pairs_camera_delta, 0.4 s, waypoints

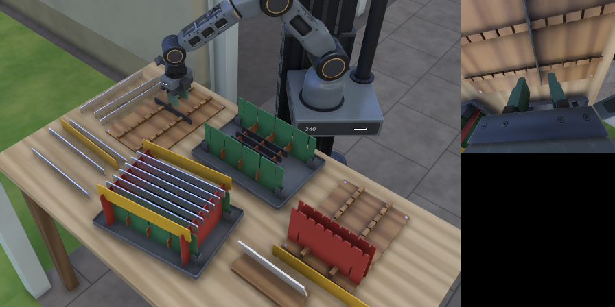R -173 -184 1666, 0 70 72, 65 -54 53, 36. Base. Camera 1952, 0 -70 -71

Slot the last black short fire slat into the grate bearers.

position x=-27 y=+11 z=+42 rotation rx=+0.0 ry=-0.3 rz=+0.2 grip=-20 | base forward=+0 left=+0 turn_left=+0.0
